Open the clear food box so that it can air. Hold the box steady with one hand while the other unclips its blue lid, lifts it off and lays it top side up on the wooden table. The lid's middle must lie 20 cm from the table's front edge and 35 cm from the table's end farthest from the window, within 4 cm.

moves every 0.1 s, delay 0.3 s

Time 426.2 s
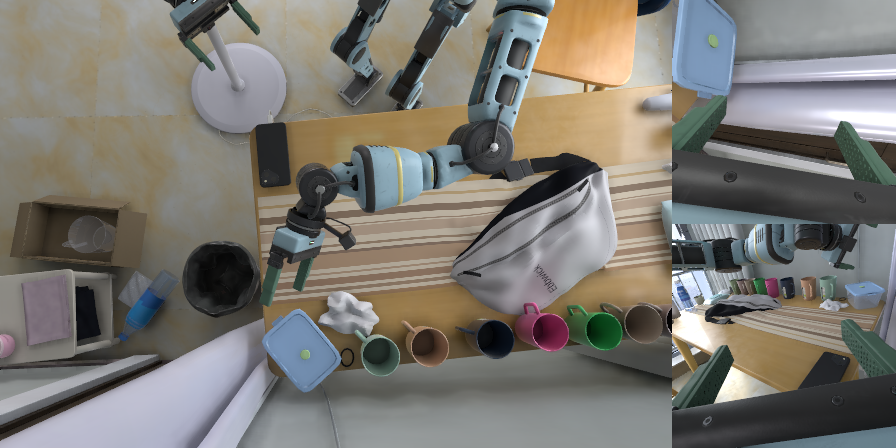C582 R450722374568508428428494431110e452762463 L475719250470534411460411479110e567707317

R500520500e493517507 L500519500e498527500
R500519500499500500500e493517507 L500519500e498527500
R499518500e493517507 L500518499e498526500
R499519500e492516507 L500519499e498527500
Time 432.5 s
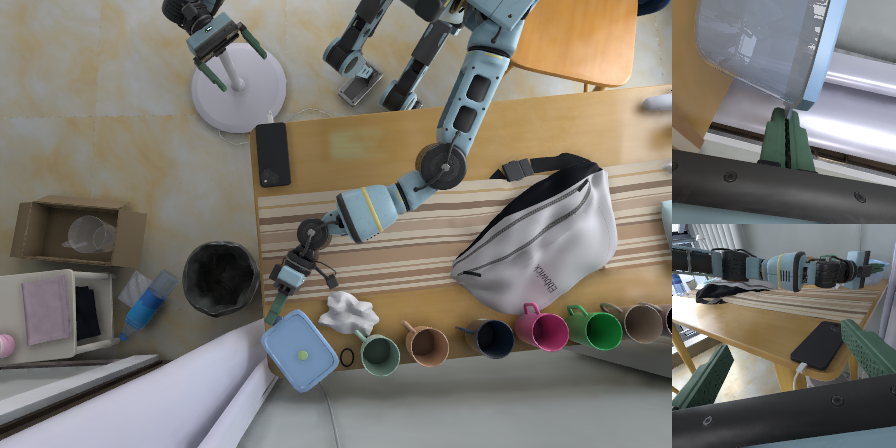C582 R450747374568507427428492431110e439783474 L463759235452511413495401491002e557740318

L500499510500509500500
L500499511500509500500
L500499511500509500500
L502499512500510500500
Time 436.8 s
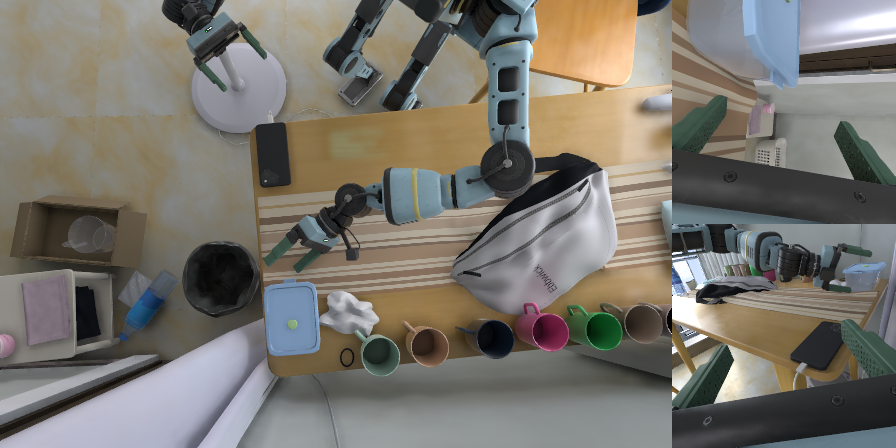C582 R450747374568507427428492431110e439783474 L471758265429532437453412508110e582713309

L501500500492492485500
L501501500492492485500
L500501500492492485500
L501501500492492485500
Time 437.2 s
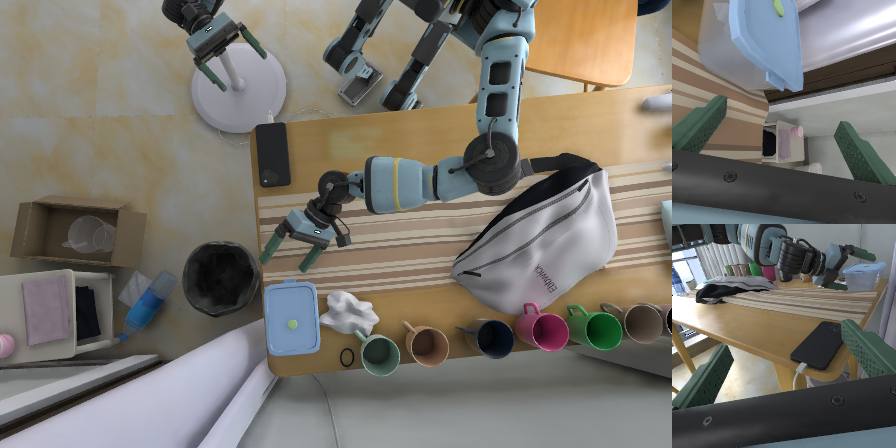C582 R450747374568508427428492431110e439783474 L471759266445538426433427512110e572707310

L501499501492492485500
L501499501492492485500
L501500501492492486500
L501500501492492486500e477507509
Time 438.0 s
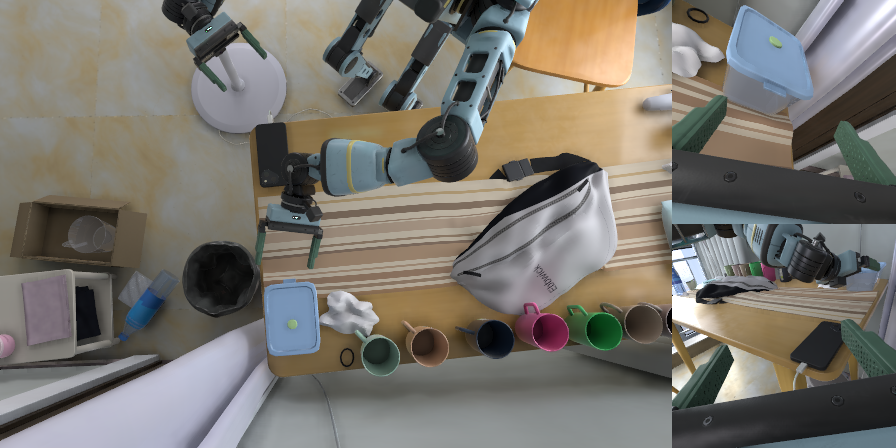C582 R450747374568508427428492431110e439783474 L472759266482535408406466505110e551704316

L501499501493493487500e483513510
L500499501495495490500
L500499501496496493500
Le496505503
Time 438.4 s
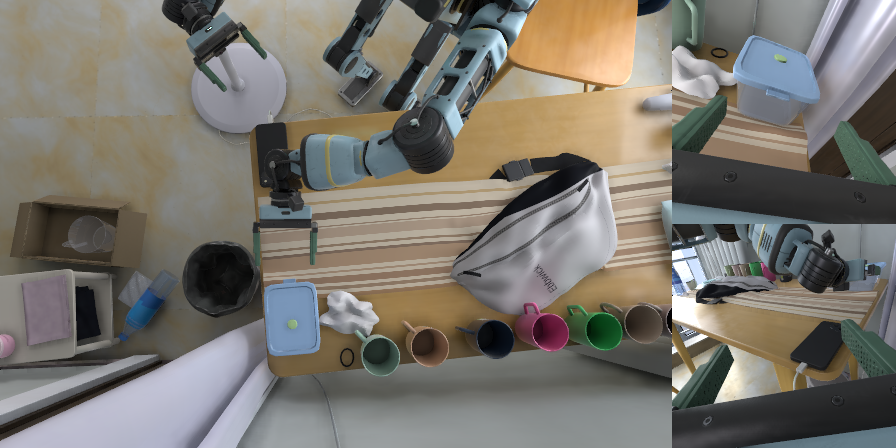C582 R450747374568508427428492431110e439783474 L473758266500525403401489497110e540707321

L500500501
L501500500500500500500
hold
L500501498
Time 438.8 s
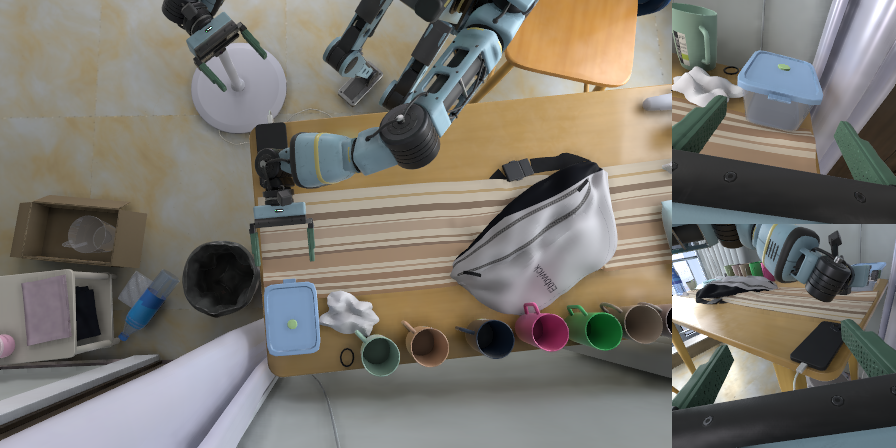C582 R450747374568507427428492431110e439783474 L473758267509519402400500491110e536711324

L502508491502500500500
L503515482503500500500
L505520474504500500500
L505521471505501500500
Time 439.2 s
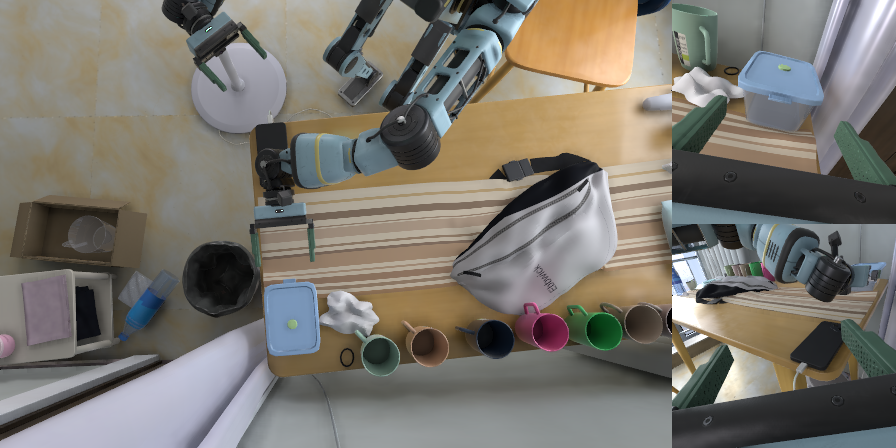C582 R450747374568507427428492431110e439783474 L473759266509519402400500491110e536712324

L504517473
L503510476502501500500
L502505478
L502503478
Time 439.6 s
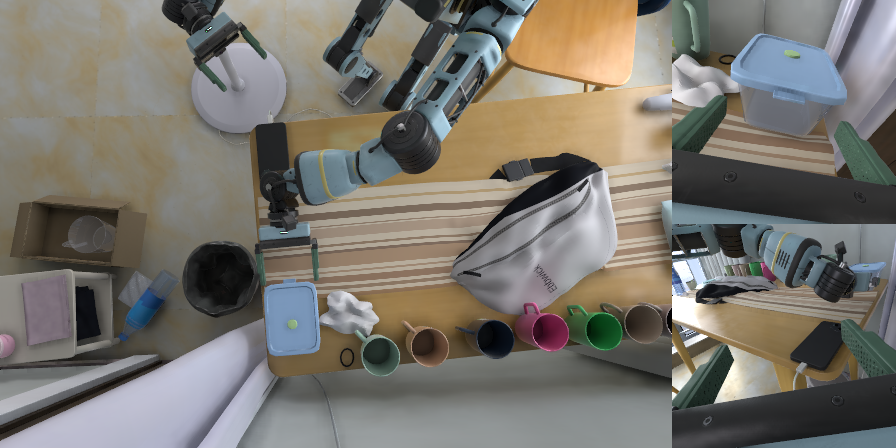C582 R450747374568508427428492431110e439783474 L475767255509526404400500491110e538717323

L501502479
L501501481
L501501489
hold
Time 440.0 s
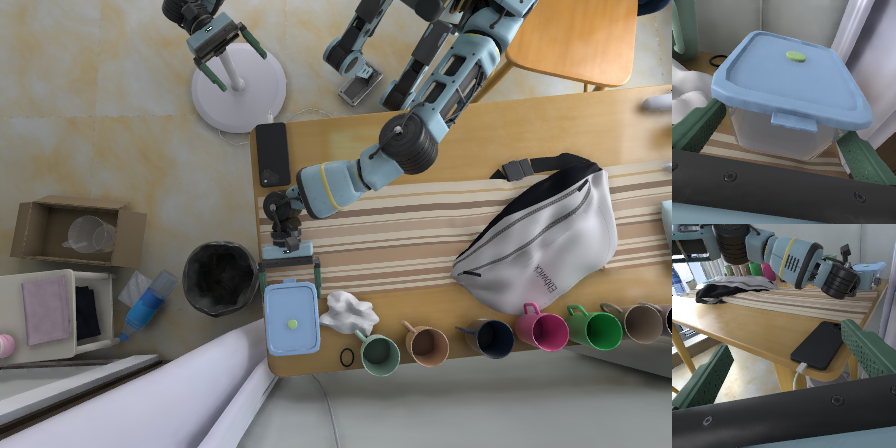C582 R450747374568508427428492431110e439783474 L476769245508527404400500492110e537722324

hold
L500500500500500500460
L501500500500500500460
L500500500500500500460
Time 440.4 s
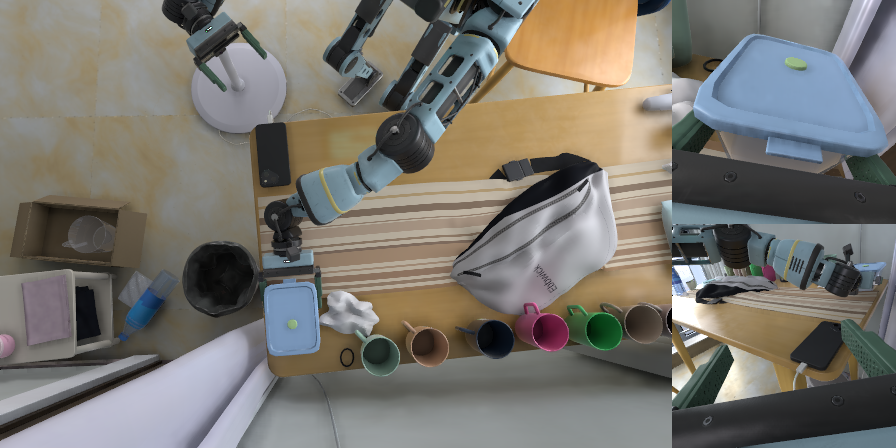C582 R450747374568508427428492431110e439783474 L476770241508527404400500492110e536724325

L500500500500500500490
L500500500500500500490
L500500500500500500490
hold
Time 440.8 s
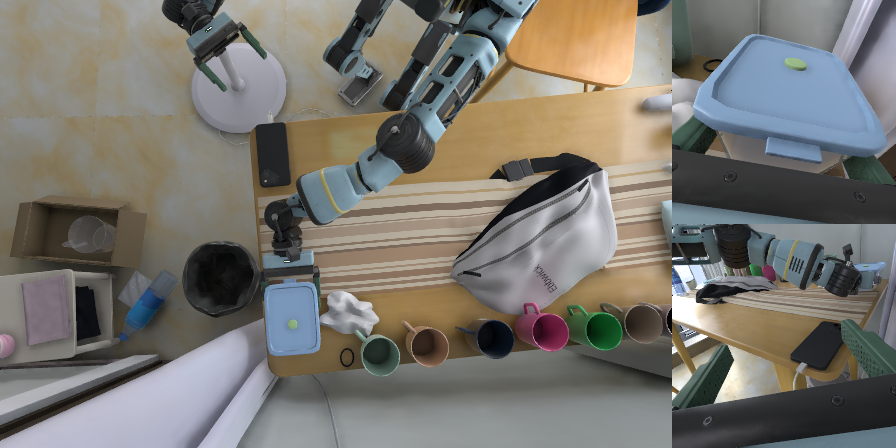C582 R450747374568508427428492431110e439783474 L476770241508527404400500492103e536724325

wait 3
L500490503
L500479506
L502471511500499501500
L504471519e512469491
L507469529
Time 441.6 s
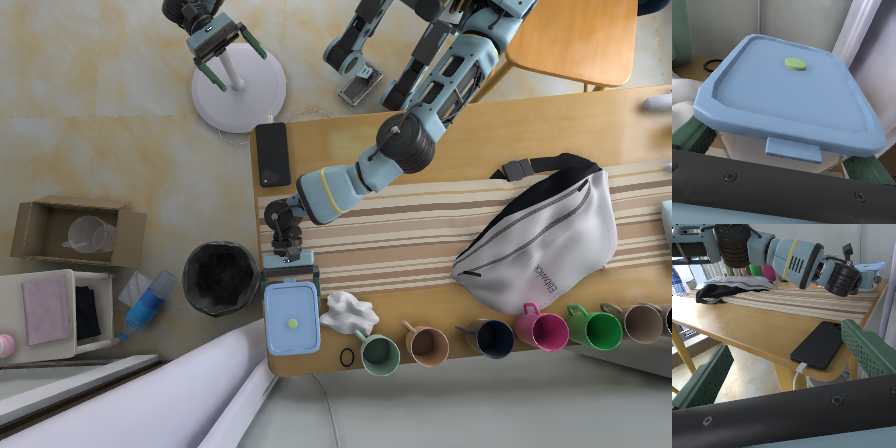C582 R450747374568508427428492431110e439783474 L476768242508527404400501492102e537723324

L510467537500500500500
L510467542500503500500
L508470543500507500500
L504480535499512500500
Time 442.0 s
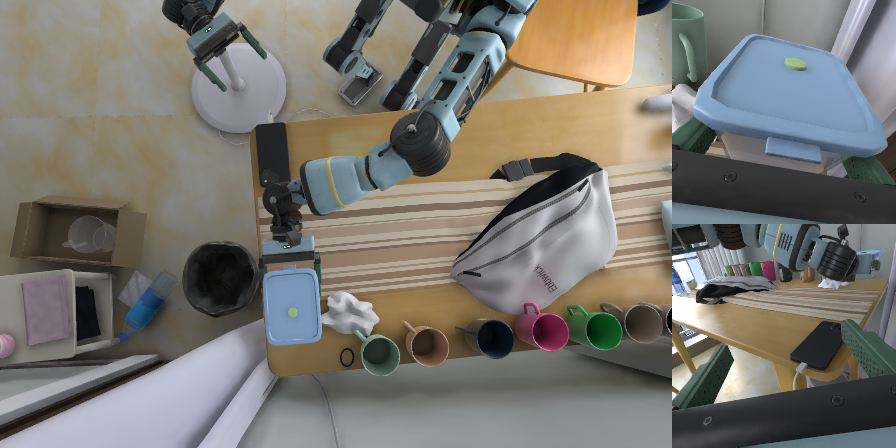C582 R450747374568507427428492431110e439783474 L478756250508527404400500492102e542710320

L501490526499516500500
L498497519500519500500
L497499516500519500500
L497501515500519500500e528499492
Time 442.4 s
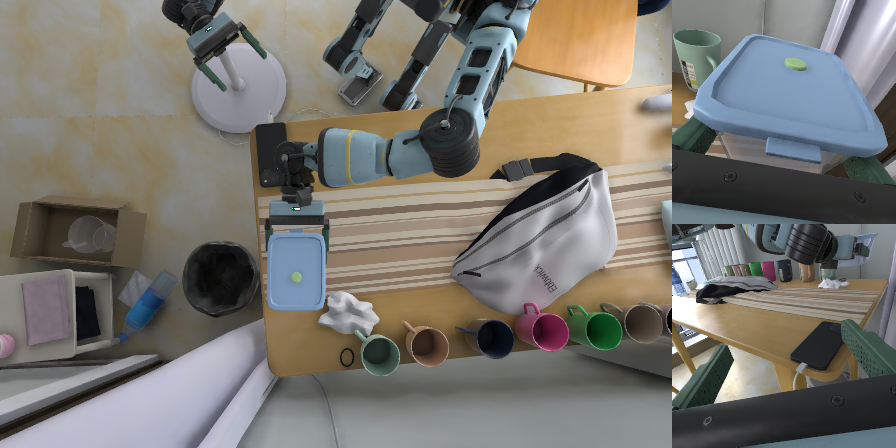C582 R450747374568507427428492431110e439783474 L481743268497526404400500503102e553697316

L497501515500519500500e531505491
L497500514500519501500e530503493
L497500515499519501500
L497500515499519500500
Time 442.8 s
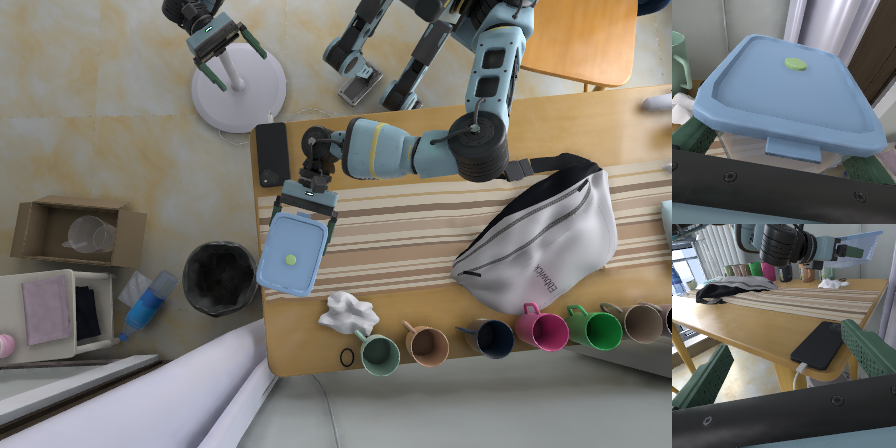C582 R450747374568507427428492431110e439783474 L480743275470526408405500531102e565695313

L498500515500520500500e533510495
L498500515500520500500e532512496
L498501515500519501500
L498500516500519501500
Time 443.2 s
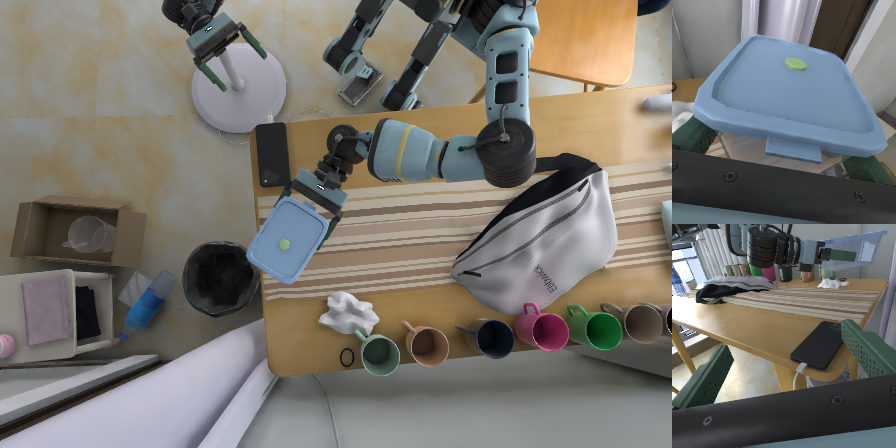C582 R450747374568507427428492431110e439783474 L479743282445525420417499556102e577695311

L499500516500519500500
L499500516499519500500
L499500516499519501500
L499500516500519501500
